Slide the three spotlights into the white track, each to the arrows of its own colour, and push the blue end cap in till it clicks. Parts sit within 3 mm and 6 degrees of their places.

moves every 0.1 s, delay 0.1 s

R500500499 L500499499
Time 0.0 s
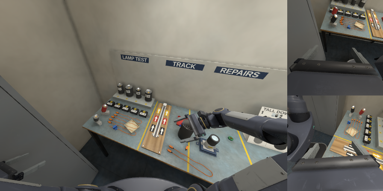C539 R549627326418557502493487599110e588544265 L370635292526562574595495471110e412545250

R504500497500503500500
R510499493500507500500
R516498488499512500500 L501500499
R520498485499516500500
R523499484499518500500
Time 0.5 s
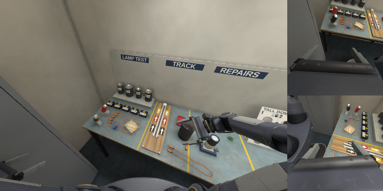C539 R554627323419557512506488599110e586542260 L370635291526562574595495471110e412545250

R524499483499519500500
R524499483499519500500
R524499484499518500500
R524499484498518501500
R524499483498518501500
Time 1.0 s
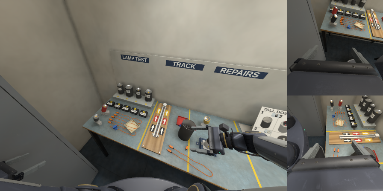C539 R567627314428558539540489591110e578539246 L370635292526562574595495471110e412545250

R525499483499518500500
R525499483499518500500
R526499483499518501500
R526499482499519501500
R526499483499519501500
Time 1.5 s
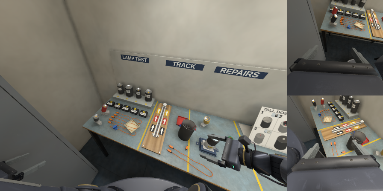C539 R581626305444557560569492572110e570537238 L370635292526562574595495471110e412545250

R525500483499518501500
R526500483499518501500
R526499483499518500500
R526499482499518500500
R527499481499519501500
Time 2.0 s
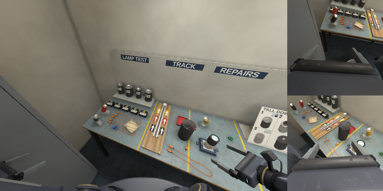C539 R595626296467558575589494544110e562537236 L370635292526562574595495471110e412545250

R526499482499518502500
R526499482499518501500
R527500481499519501500
R527500481500519501500
R527499481500518501500
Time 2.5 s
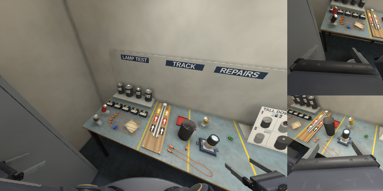C539 R609625286493558581599497511110e558536236 L370635292526562574595495471110e412545250

R527499480500518501500
R527499480500519501500
R527499480500519501500
R526499480500519501500
R526500479500519501500
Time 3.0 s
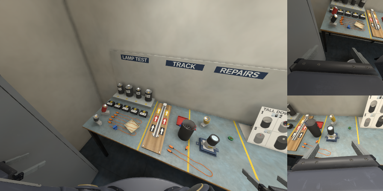C539 R623625275520558579597499477110e557536238 L370635292526562574595495471110e412545250

R524500481500517501500
R520499485500514501500
R514499489500510501500
R510500492500506500500
R505500496500503500500
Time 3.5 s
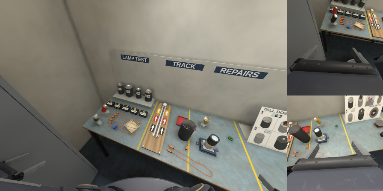C539 R633624267538559572588501453110e557536240 L370635292526562574595495471110e412545250

hold
hold
hold
L502498501
L508492508
L516485516500499501500
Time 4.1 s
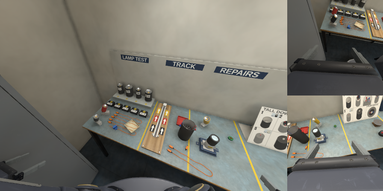C539 R634624267539559571587501451110e557536240 L371635292526562574595495471110e412545250

L525477523499498502500
L530472527499498502500
L532469530499498502500
L531470529499498502500
L531470529499498501500
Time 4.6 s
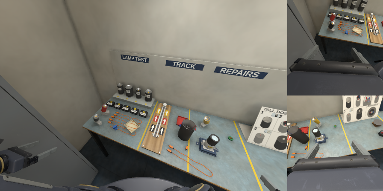C539 R634624267539559571587500451110e557536240 L383623304522564574596497474110e431537249

L531470530499498501500
L532470530499498501500
L531471529499498502500e537499493
L527475525499498501500
L521480520500498501500
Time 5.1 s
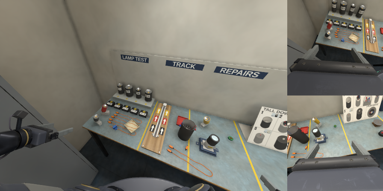C539 R634624267539559571587501451110e557536240 L400607320517566573597499478110e452535245

R500500500 L513486513
L507491507
L503496503500500500500
hold
hold
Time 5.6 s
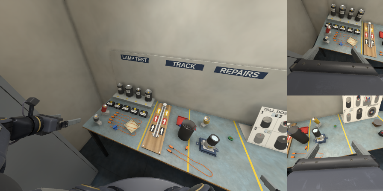C539 R634625267539559571587501451110e557536240 L407600327515567573598500479110e459535243

hold
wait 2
B498495500
B495486501
B491476502
B487467503
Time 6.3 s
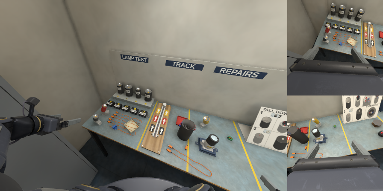C539 R634624266539558571587500451110e558536239 L407601327516567573598500479110e460535243

B484459504
B481451505
B480446505
B478441505
B476436506
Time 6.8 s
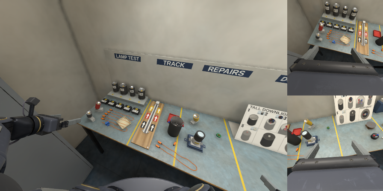C539 R634625267539559571587501451110e557536240 L407600327515567573598500479110e459535243

B476436506
B476437506
B477439506
B478442505
B480447505
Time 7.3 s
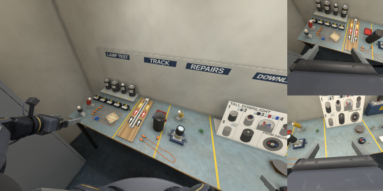C539 R634625267539559571587501451110e557536240 L407600327515567573598500479110e459535243

B482453504
B485460504
B488468503
B491477502
B495488501
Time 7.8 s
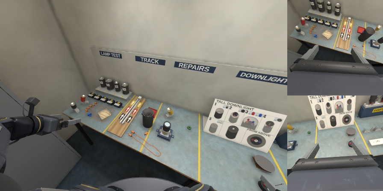C539 R634625267539559571587501451110e556536240 L406600327515567573598500479110e458535244

hold
hold
hold
hold
hold
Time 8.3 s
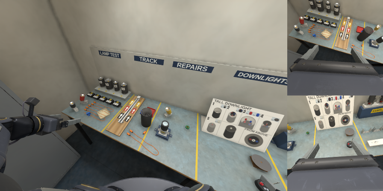C539 R634624267539559571587500451110e557536240 L407601327515567573598500479110e459535243

hold
hold
R495503510498496500472
R490506522496492501500
R485509532493488502500
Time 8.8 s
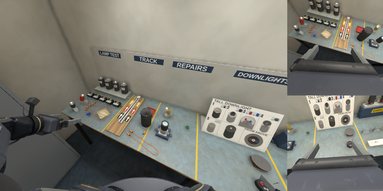C539 R633625268538559571588500453110e557536240 L407600327515567573598500479110e459535243

R482510538492485502500
R481511540492484501500
R481512540492484501500
R481512541492483500500
R482510540493483500500
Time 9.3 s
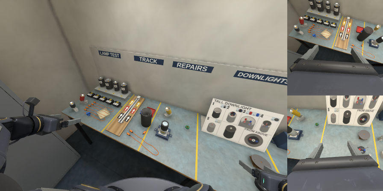C539 R624631288517570569598498479082e558536238 L407600327515567573598500479110e459535243

R481510541493483500500
R481511541493483499500
R482511540494483498500
R481511541495483498500
R481511541496483498500
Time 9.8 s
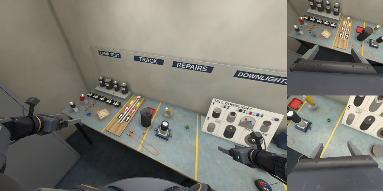C539 R614637310497579561599495511082e569537242 L407600327515567573598500479110e459535243

R481510541497482498500
R481510542497482498500
R481511542498482498500
R480511543499482499500
R481511543500482499500
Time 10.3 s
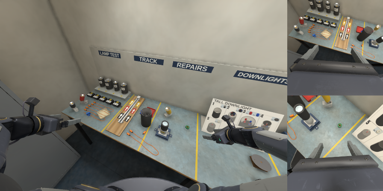C539 R603643333481583552590493543082e584541254 L407600327515567573598500479110e459535243

R480511543500482498500
R480511543501482499500
R480510544502482499500
R480511543503482500500
R479511543504482500500e517527537
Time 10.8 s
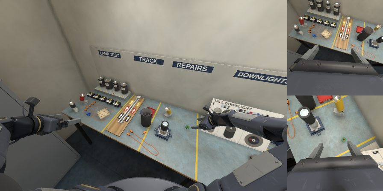C539 R593650356467584543570492570082e595550273 L407600327515567573598500479110e459535243

R480510542505482501500
R481510542505482502500
R480511542505483502500
R479511542506483502500
R478511541506484503500
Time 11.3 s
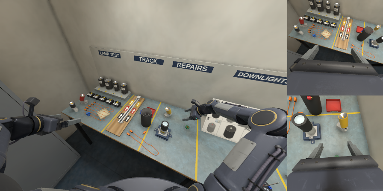C539 R582656380451580535543487589082e602566294 L407600326515567573598500479110e459535243

R477512540506484504500
R478513538506484504500
R480513532505486503500
R483512524504489503500
R488508514503493502500
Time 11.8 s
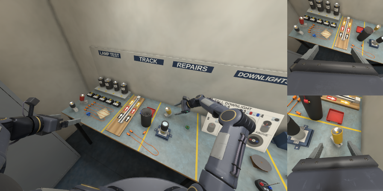C539 R570663400437573526516480597082e599589314 L407600326515567573598500479110e459535243

R492505506502496501500
R495502502
R499500500501500500500
hold
hold
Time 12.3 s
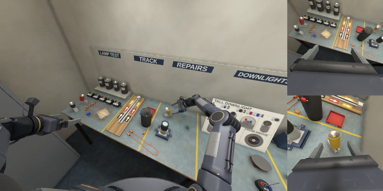C539 R566666404433571523509477597082e596596318 L407600326515567573598500479110e459535243

hold
hold
hold
R499498498
hold
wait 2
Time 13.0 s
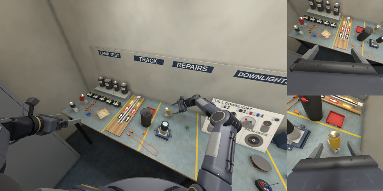C539 R566666404433571523509477597082e597596318 L407600326515567573598500479110e459535243

R494505501
R488511502500500500483
R483516504
R481518505
R481518504
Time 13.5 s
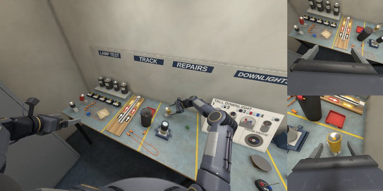C539 R561671406433571523509477597080e595598320 L407600326515567573598500479110e459535243

R485514504
R490509502
R494505501
R497502500
hold
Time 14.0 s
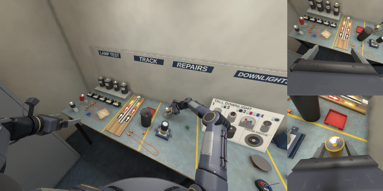C539 R555678407433571523509477597065e592603323 L407600326515567573598500479110e459535243

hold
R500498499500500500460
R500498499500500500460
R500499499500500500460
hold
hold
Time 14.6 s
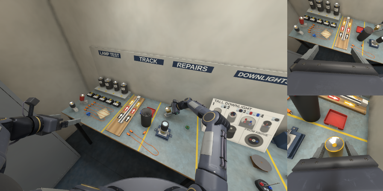C539 R555677408433571523509477597065e592603323 L407600326515567573598500479110e459535243

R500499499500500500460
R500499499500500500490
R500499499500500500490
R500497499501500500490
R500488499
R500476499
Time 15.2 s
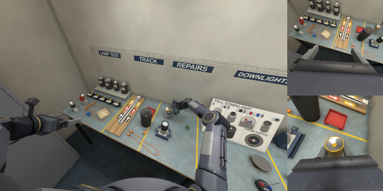C539 R555677407433571523509477597045e592603323 L407600326515567573598500479110e459535243

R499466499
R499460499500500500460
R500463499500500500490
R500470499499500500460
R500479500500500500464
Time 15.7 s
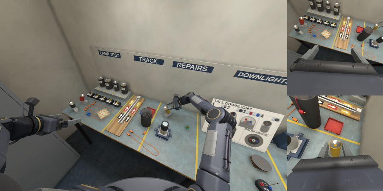C539 R555661408433571524509476597036e591593320 L407600326515567573598500479110e459535243

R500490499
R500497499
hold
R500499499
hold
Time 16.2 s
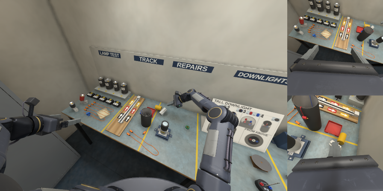C539 R555656408433571524509476597000e591590319 L407600326515567573598500479110e459535243

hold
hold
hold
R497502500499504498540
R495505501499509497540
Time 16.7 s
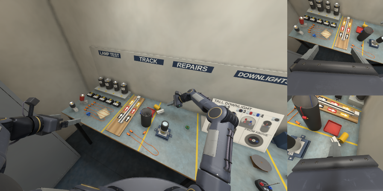C539 R555655408433571524509476597000e591590319 L407600326515567573598500479110e459535243

R493507501498513496540
R492508502497516495540
R491509503497517494540
R491509502497518494540
R492510502496518494540
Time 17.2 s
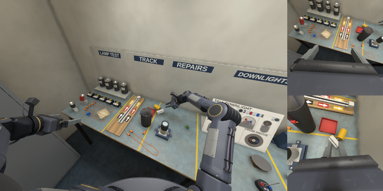C539 R552660409446577535530479593029e587582318 L407600326515567573598500479110e459535243

R493509502496517495540
R493510502496517496540
R493510501495517496533
R493510501495517496500
R493510501495518496500
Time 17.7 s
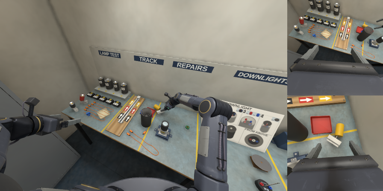C539 R548666411466584542557482580101e574575319 L407600326515567573598500479110e459535243

R494511501494517496500
R494511502494517497500
R495512502494517497500
R496511501494517498500
R498512501494518498500
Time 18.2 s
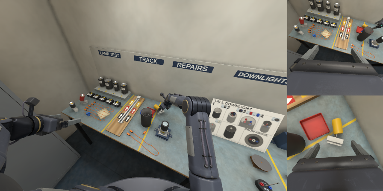C539 R545672412485590541579486560105e555576322 L407601326515567573598500479110e459535243

R499512502494517498500
R499511502495514499500
R500508501496512499500
R502505501498508500500
R501503500499505500500
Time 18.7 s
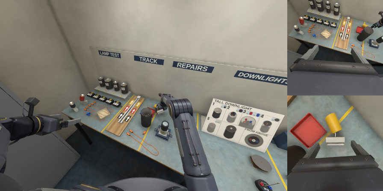C539 R544678413498594534592489537105e543583326 L407601326515567573598500479110e459535242

hold
hold
hold
R500487499
R500474499
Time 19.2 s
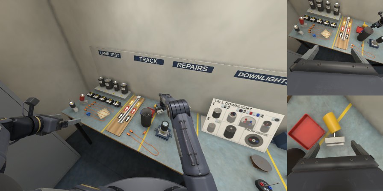C539 R544679413500595533594489533105e542584326 L407601326515567573598500479110e459535243

R500468499
R501471499
R501477500
R500486499
R500494499
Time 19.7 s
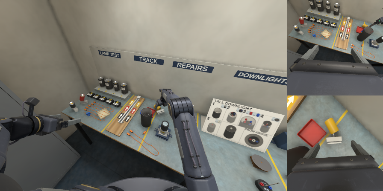C539 R544666413500594533594489533105e542578323 L407601326515567573598500479110e459535243

hold
R501499499
R501499499
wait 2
B501502498
B505509492
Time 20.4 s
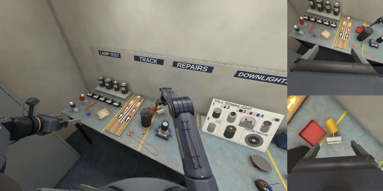C539 R544664413500595533594489533105e542577322 L407601326515567573598500479110e459535243

B511519483
B517530475
B523539467
B528546460
B530550456
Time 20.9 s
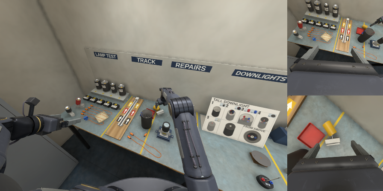C539 R544664414500594533594489533105e541577323 L406600327515567573598500479110e458535243

B532554453
B534557450
B535558449
B533554453
B531551455
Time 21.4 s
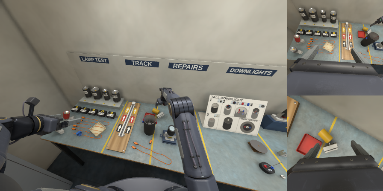C539 R544664413500595533594489533105e542577322 L407601326515567573598500479110e460535243

B527545461
B523538467
B518531473
B512520482
B506511490
